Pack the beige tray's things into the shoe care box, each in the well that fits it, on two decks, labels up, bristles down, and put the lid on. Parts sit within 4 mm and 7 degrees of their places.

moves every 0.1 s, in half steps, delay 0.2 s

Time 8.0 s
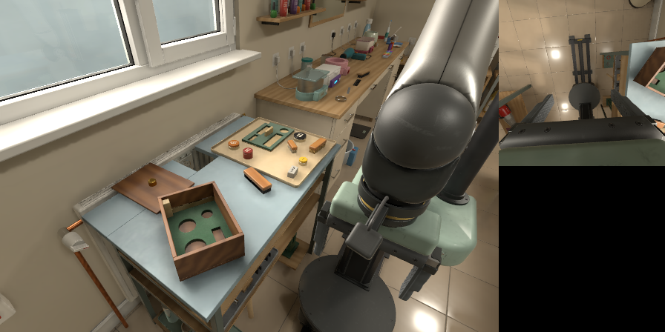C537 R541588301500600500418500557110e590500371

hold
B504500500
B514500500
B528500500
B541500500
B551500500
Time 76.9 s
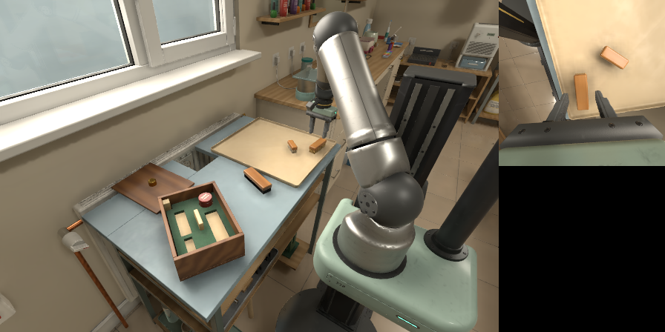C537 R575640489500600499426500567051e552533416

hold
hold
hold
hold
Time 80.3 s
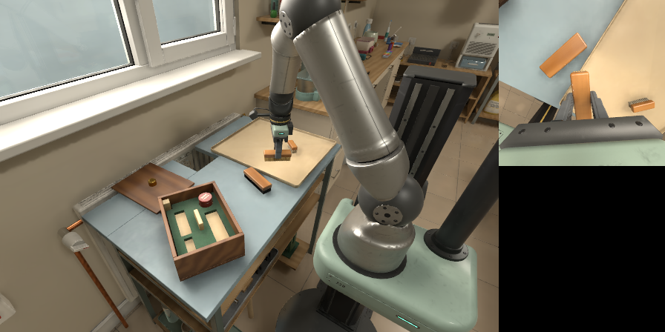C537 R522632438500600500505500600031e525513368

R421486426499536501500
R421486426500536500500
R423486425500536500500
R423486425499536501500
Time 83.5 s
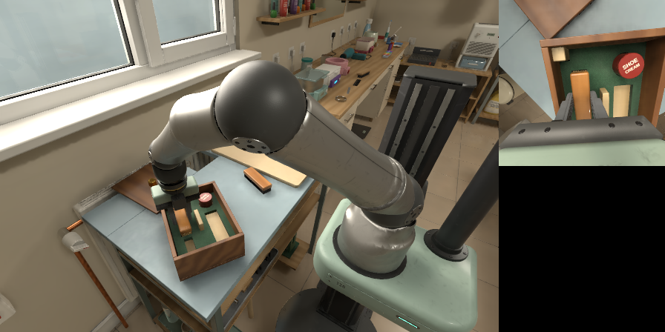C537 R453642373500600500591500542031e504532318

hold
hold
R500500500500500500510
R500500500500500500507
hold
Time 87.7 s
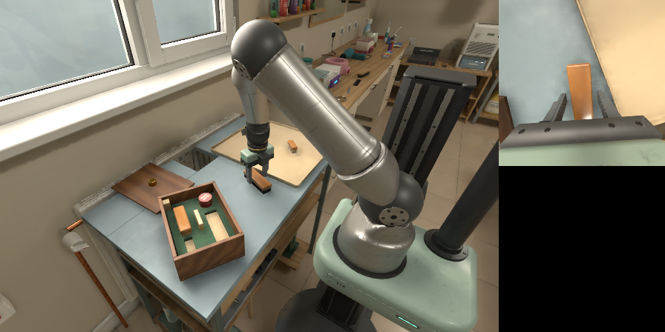C537 R508652432500600500583500556058e506528369

hold
hold
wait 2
R499482496
R494460489
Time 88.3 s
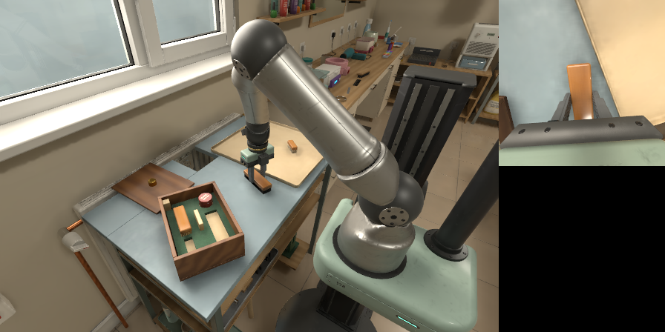C537 R508652432500600500583500556039e506528369

R486442469500504500500
R476436450500506500500
R468442433500506500500
R464452423500506500500
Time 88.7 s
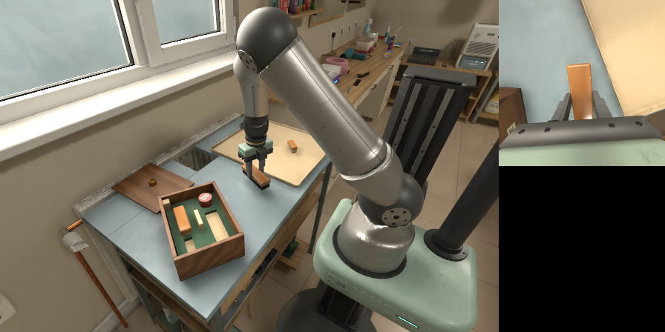C537 R504641425500600500584500554039e511521359

R461460418499506499500e523476418
R459464416499506499500
R459466416500506500500
R461466415500506500500
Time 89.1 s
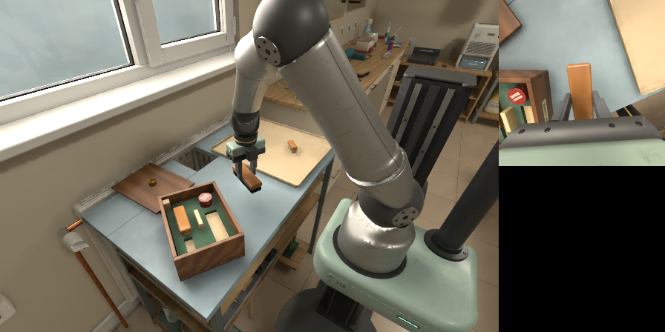C537 R496631408500600500586500550039e517515341

R461466415499504499500
R458468415499504499500e533492437
R458472415500506500500e530496439
R458480415500506500500e527500445
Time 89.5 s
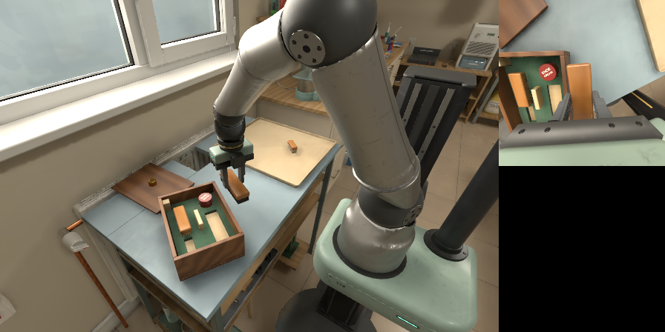C537 R487623389500600500588500547039e525512326

R464500423499506501500e512508455
R469522435e495514463
R482532462500502500500e485514482
R494530489e482512496
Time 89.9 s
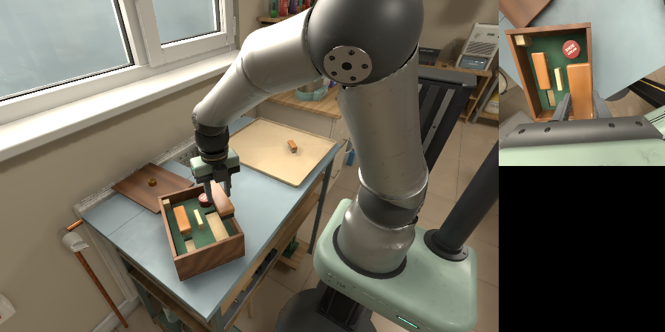C537 R479623372500600500590500543039e528513315

R500518500
R500506500
hold
hold
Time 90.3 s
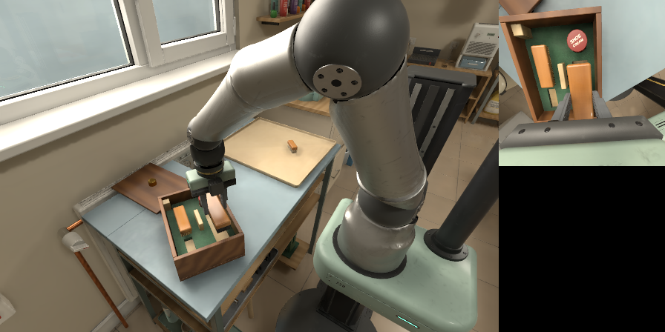C537 R478628370500600500590500543039e525515315

hold
R500522503504500501500
R500544503506502503500
R499548501506502503500
R500538500
R500524497
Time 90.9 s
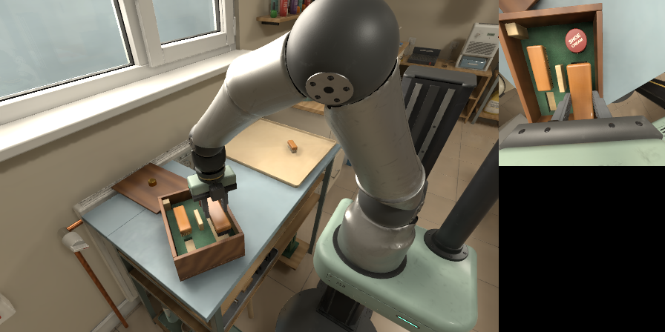C537 R478635371499600504591500542039e521518314

R500512497
R501510496
R501510496
R501512499496500499500
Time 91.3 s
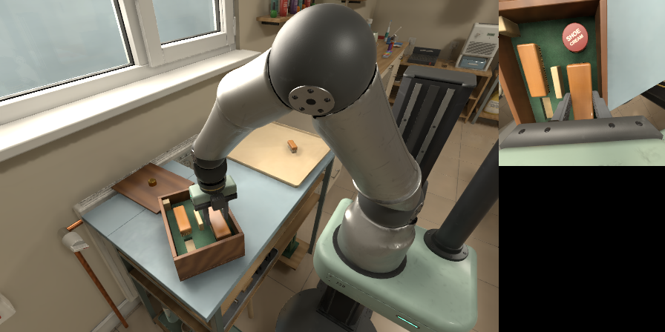C537 R478639370498600504591500542039e519519315

R500512503492500497500
R499508504
hold
hold
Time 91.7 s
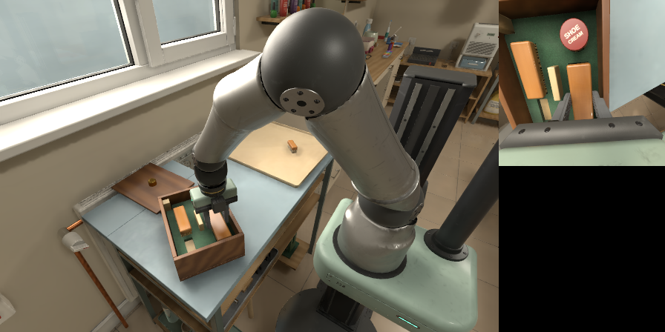C537 R478642370500600500591500542039e516520317

R500500500500500500510
R500500500500500500507
hold
hold
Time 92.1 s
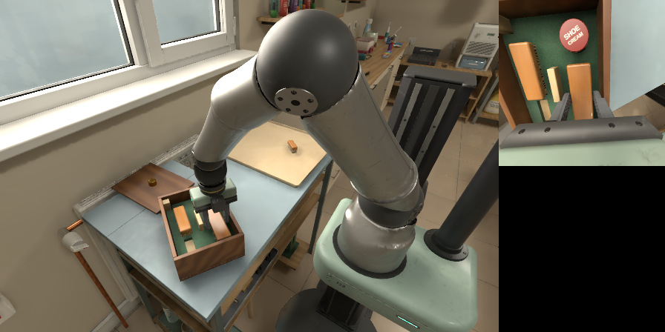C537 R478642370500600500591500542048e516520317

hold
hold
R500478500
R501452501
R511432517
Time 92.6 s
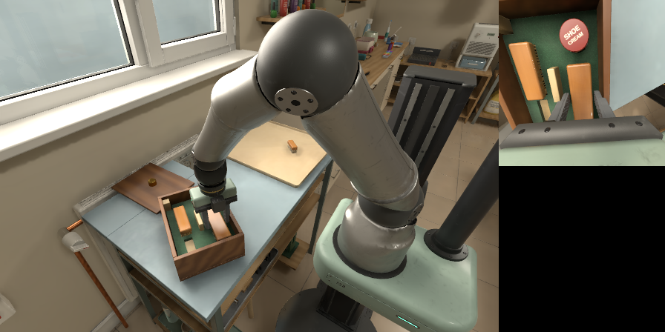C537 R478641370500600500591500542046e517519317

R521426538500500500496e544470510
R536446562500502500500
R549474581500504497500
R553494594500506497500
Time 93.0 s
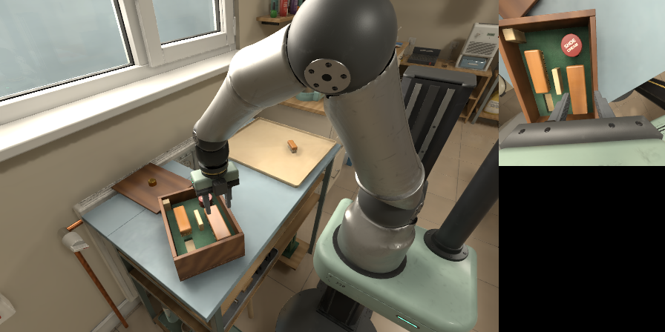C537 R481626376499600500591501542042e526513320

R555504595500506500500
R556508594500504500500
R556510594500504500500
R555510592501504499500e471512562
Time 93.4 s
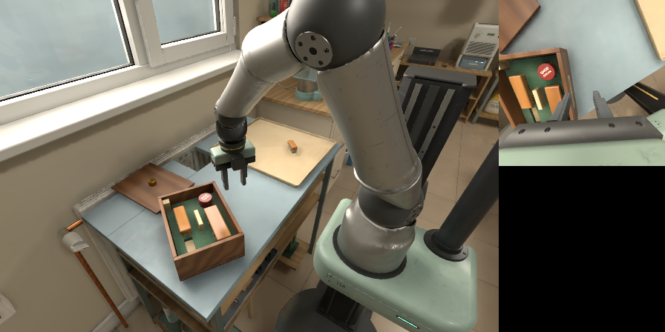C537 R493625396500600500593500538042e523512333

R553510594501504499500e470516563
R553510594500504500500e476516569
R556508594500506500500e481518575
R555508592e484520575
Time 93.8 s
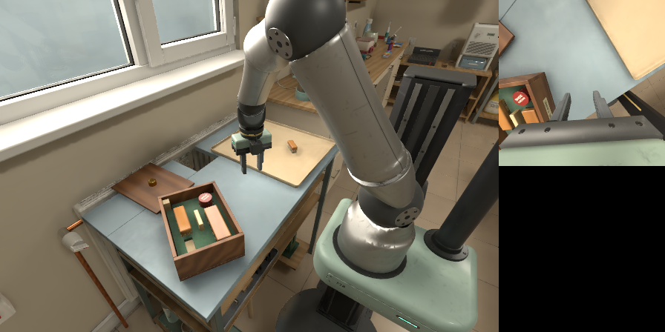C537 R506628417500600500594500535042e517515348

R553510594503504500500e485524579
R555510595501506501500e490526581
R555510592500506500500
R556510594
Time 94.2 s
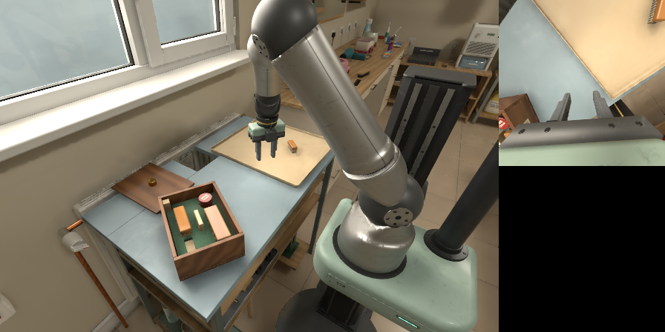C537 R518630438500600500595500532042e514520366

R555508592501504501500
R555508592501506501500
R553510594
R553512594501504499500e515548581
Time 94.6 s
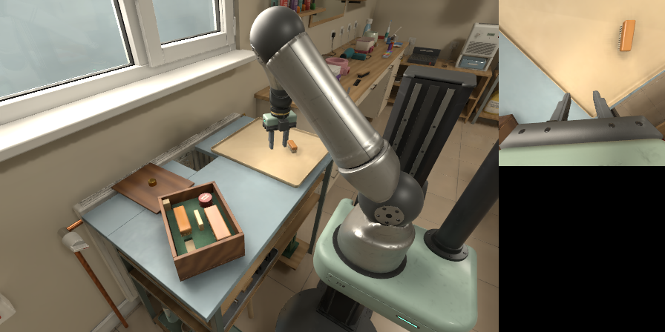C537 R532632461500600500596500528042e516527385

R555516592501506499500e518552578
R550528585e524554578
R543538572501504501500e525552571
R525540543
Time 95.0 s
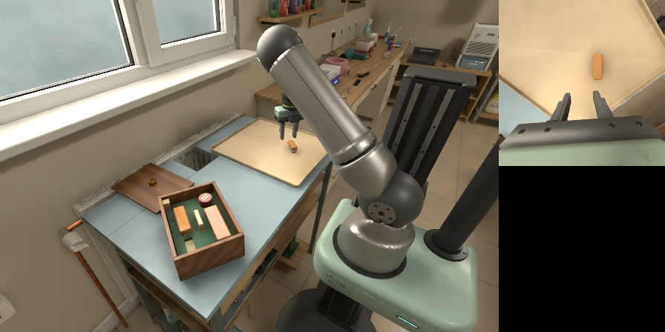C537 R542635479501600499597500525042e520539403

R508538517
R500522503
hold
hold
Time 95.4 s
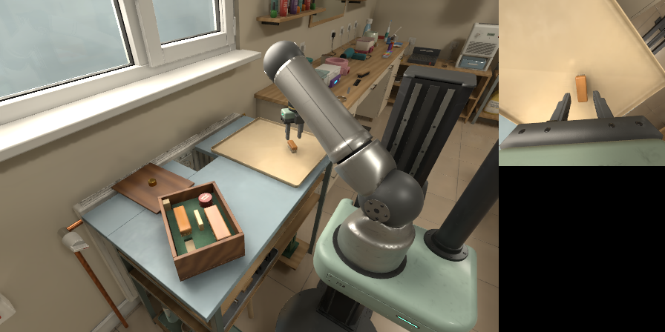C537 R547644487500600500597500523042e522545410

hold
hold
R500520500
R500540500500502500500
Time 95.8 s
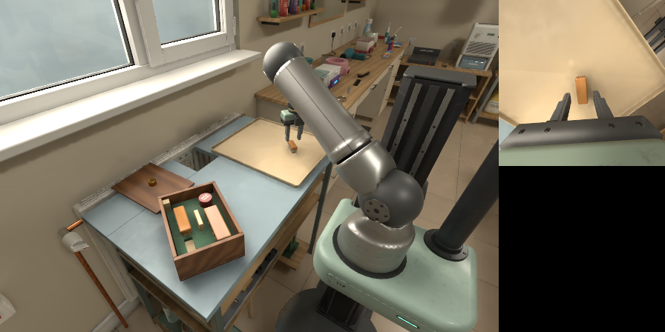C537 R547644487500600500597500523042e522545410

R500538500
R500524500
R500514500
hold
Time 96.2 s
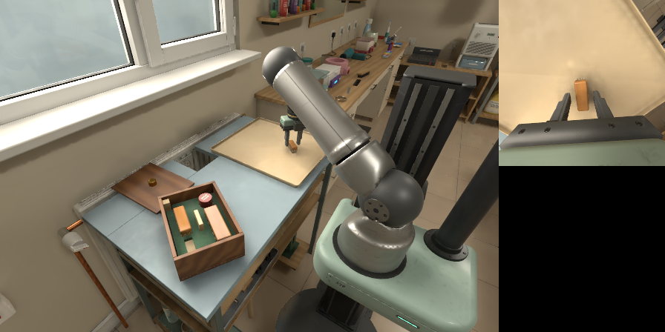C537 R547651487500600500597500523042e522548412

hold
R500498500500500500471
hold
R500500500
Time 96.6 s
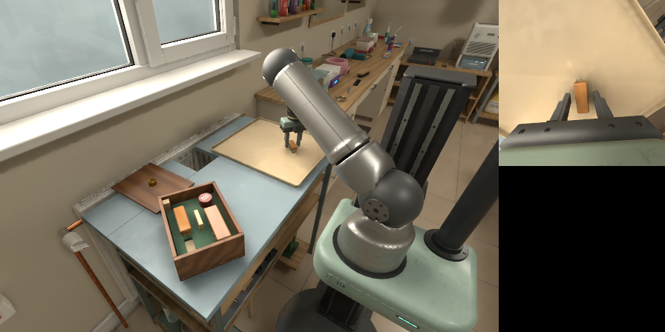C537 R547651487500600500597500522023e522549412

hold
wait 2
R496480493
R490460484
R476450462500498500500
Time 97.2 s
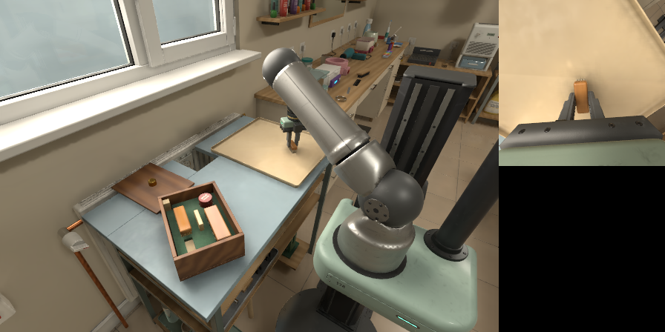C537 R547651487500600500597500522023e522548411

R461452438
R451462422499496499500e468450425
R448474416499496499500e468458422
R447482415500496500500e474458422
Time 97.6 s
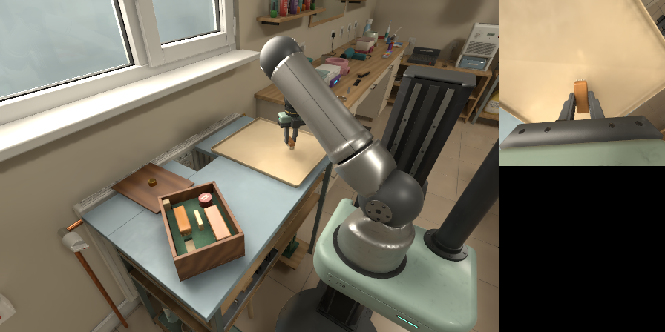C537 R540641477500600500597500524023e517537399

R447484412500496500500
R444486412499496499500
R444486412499496499500
R447486412
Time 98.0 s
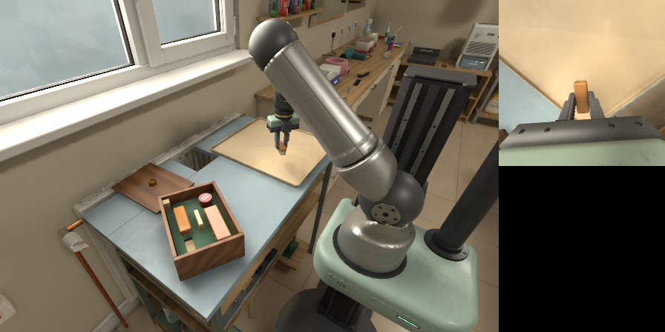C537 R527636455500600501596500527023e513527381

R445486413499496501500
R445486413e503474421
R445486413499496499500e502480419
R445486413499496499500e509480421
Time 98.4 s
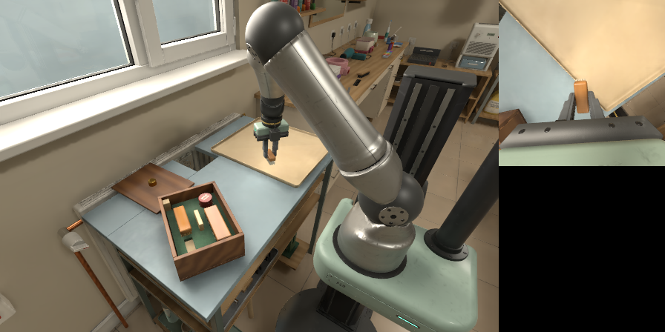C537 R516633438500600500596500530023e513520363

R447486412500496500500e513480425
R447486412499496501500e517480427
R445486413500496500500
R445486413500496500500
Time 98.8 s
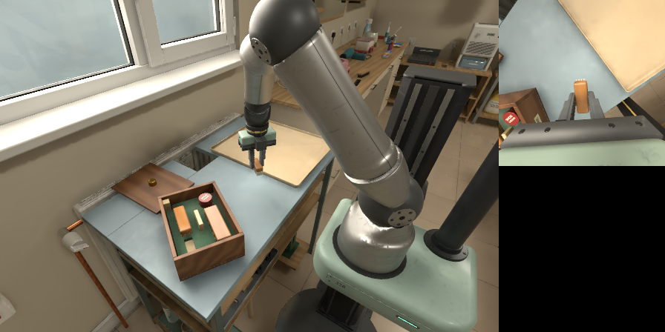C537 R504630418500600500595500532023e515516345

R445486413500496500500
R445486413
R445486413497496500500
R447486412e517502444
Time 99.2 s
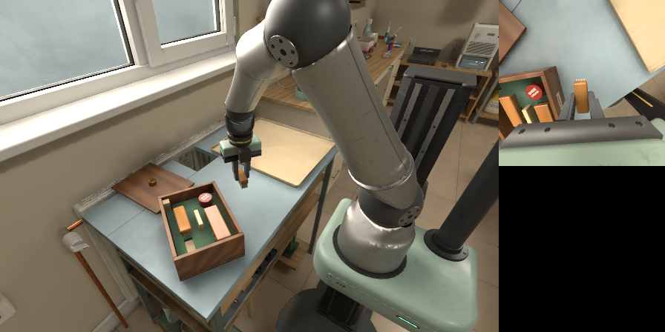C537 R492627399500600501594500535023e521513331

R447488412500496500500
R444486412500496500500
R445486413500496500500
R445488413500496500500
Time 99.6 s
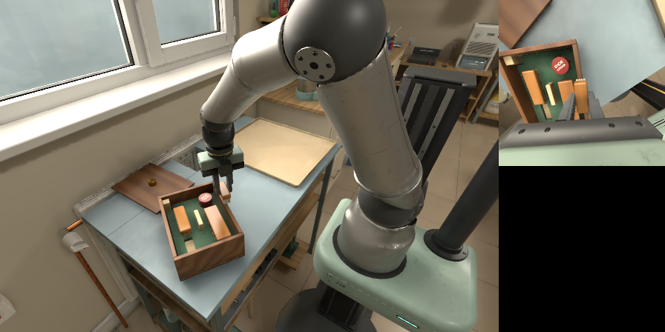C537 R480624379500600500593500538023e525514318

R445492413499496501500
R448506419499496501500
R457518428e487526462
R473528456500498500500
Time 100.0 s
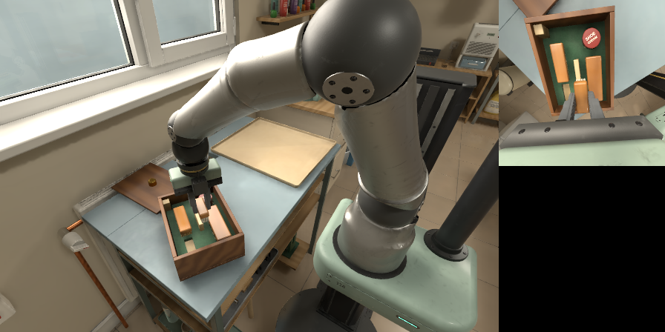C537 R467622360500600500592500540023e526517309

R490530484
R497520500
hold
hold
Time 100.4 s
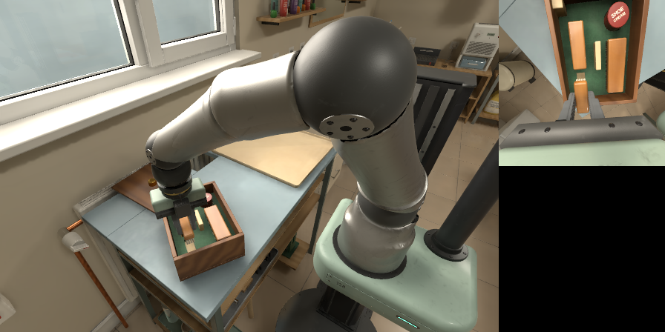C537 R462628352500600500591500541023e523521305

hold
hold
R500524500507500504500
R501546501513498507500
R500548500510498504500
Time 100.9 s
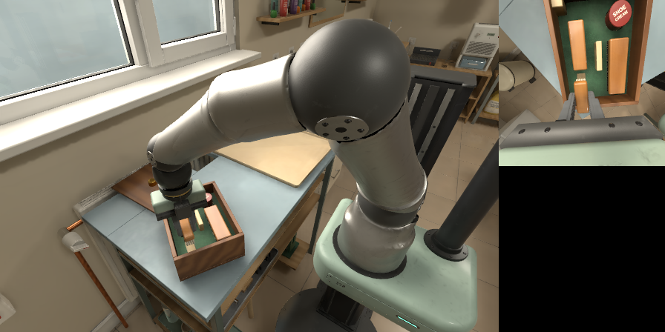C537 R462630352499600502591500541023e522521304

R500536503504500501500
R500524500
R501514496
R503512494
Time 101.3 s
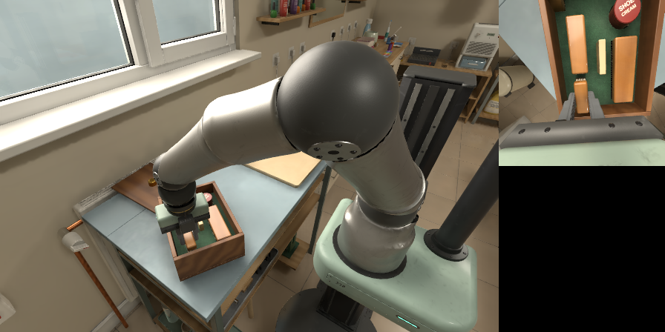C537 R462638353497600507591500542023e519525302

R501512496
R500512500492500497500
R499512504486500494500
R499508504489500494500
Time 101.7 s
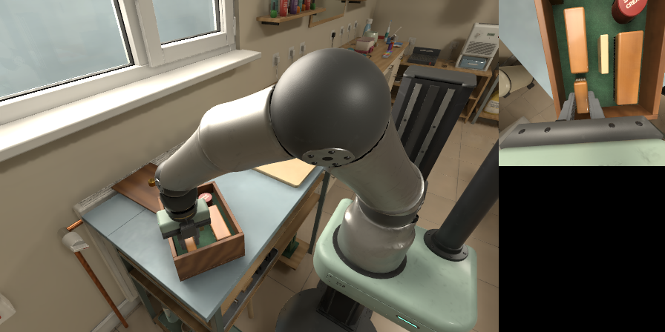C537 R463641352497600506591500542023e518526303

hold
hold
R500500500500500500510
R500500500500500500507
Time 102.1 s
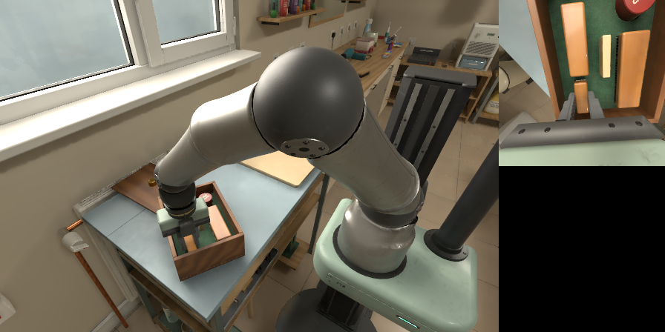C537 R463642352500600500591500542023e515526306

hold
hold
hold
hold
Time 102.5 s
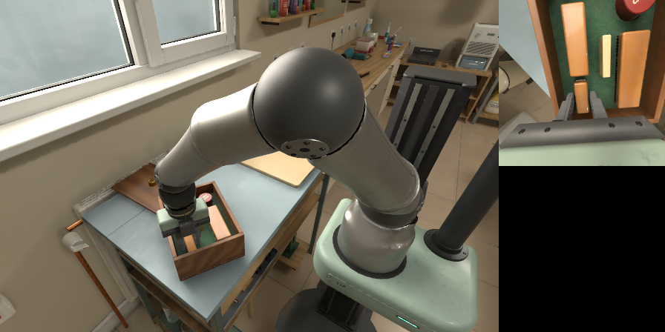C537 R463642352500600500591500542030e515526306

R500480500
R499458501
R490440515e520482503
R477432534500500500516e508488511
R462448555
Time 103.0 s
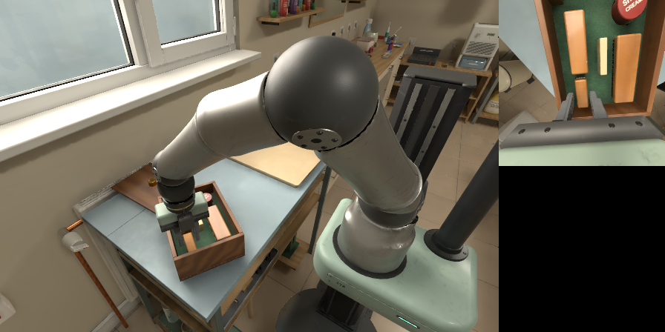C537 R461632355500600500591500542035e519523307

R451472573500498500500
R446494582
R444502583500498500500
R443506585
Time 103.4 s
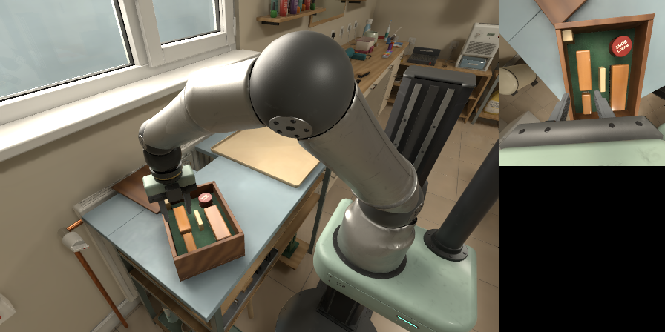C537 R450626371500600500590500543046e511526315

R444508583500498500500
R444508583e443548556
R444508583501498501500e449550559
R444508583e454550568
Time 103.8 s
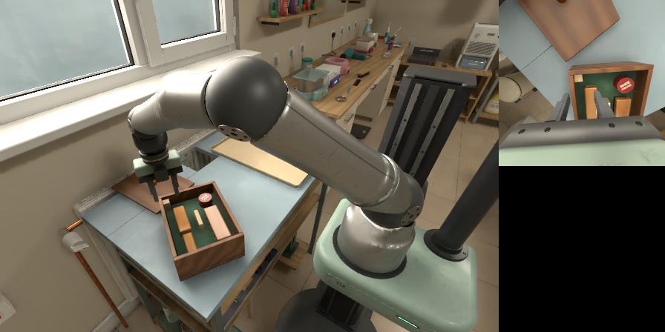C537 R439628387501600500590499544046e498535327

R444508583e457552573
R444508583499498501500e463556579
R443510582
R444516583501498501500
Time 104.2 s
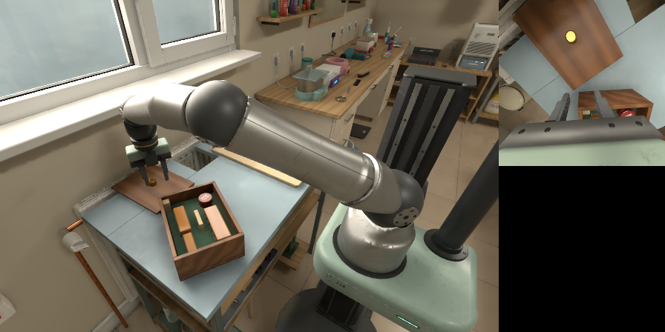C537 R427630406501600500589499545046e488547344

R446524579
R454540568
R464554552
R479550527500498503500
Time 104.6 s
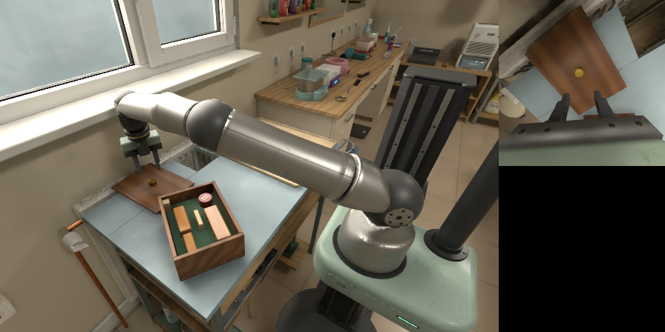C537 R416635423501600500589499546046e483564365

R491538508
R499518499
hold
hold
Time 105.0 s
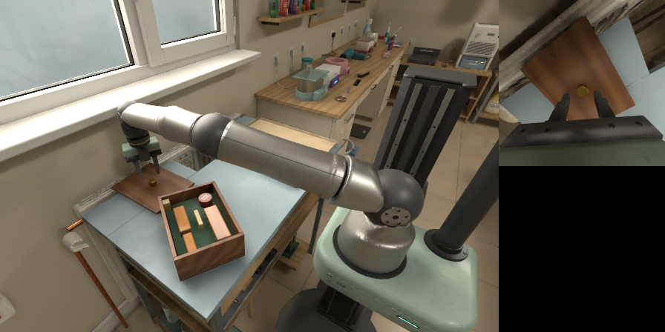C537 R413644426500600500588500547046e483572370

hold
hold
R501512499
R500526497
R500536497
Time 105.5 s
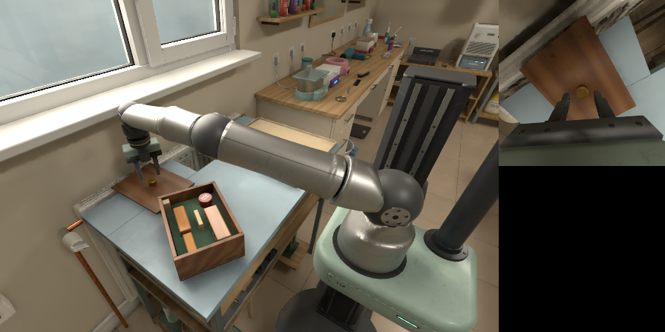C537 R413644426500600500588500547046e483572370

R500536500
R500526500
R500516500
hold
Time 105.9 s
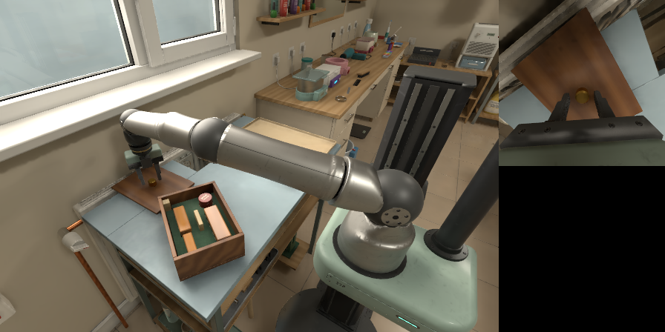C537 R413652426500600500588500547046e482575370

hold
R500500500500500500471
hold
hold
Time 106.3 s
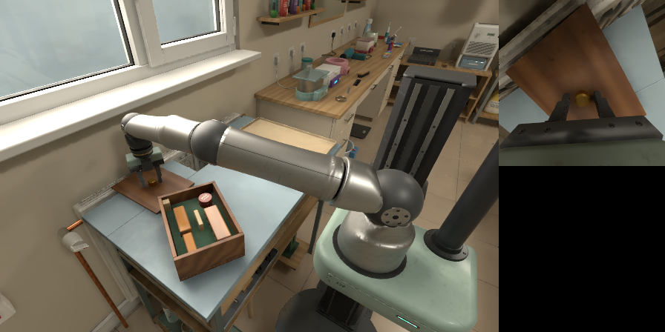C537 R413652426500600500588500547046e482575370

hold
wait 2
R500478500500502500500
R500454500500506500500
R500422500500512500500
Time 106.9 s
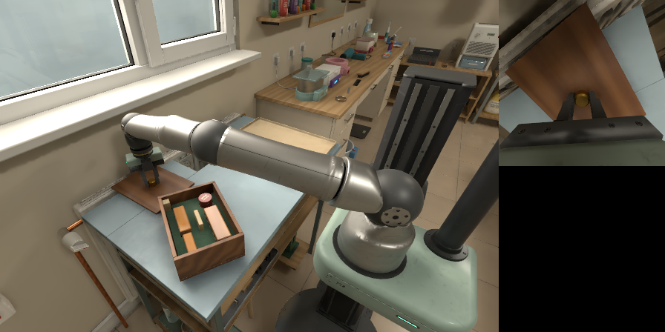C537 R413651426500600500589500546027e482575370

R503404497500516500500e506462492
R513398487500518500500e507446473
R527408470500520500500e510428451
R547430454500520500500e516414425
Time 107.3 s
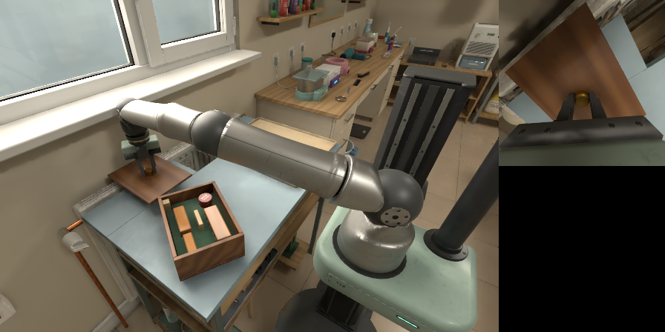C537 R414632425500600500593500536027e483565367

R561452437500518500500
R568468427501520499500
R573478425500520497500
R573484425499518499500
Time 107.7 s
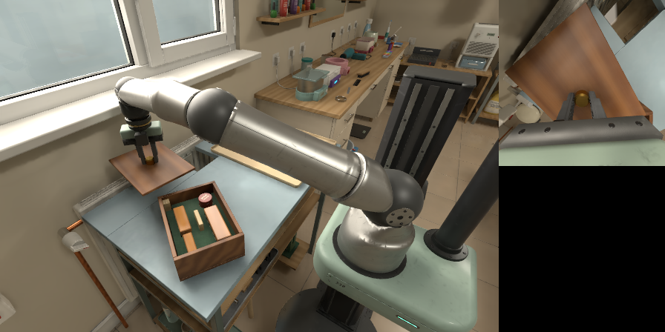C537 R424621414499600500597501523027e489546348

R575484425499520499500e546444415
R574488424500520497500
R571494424501520499500
R568508430501518499500
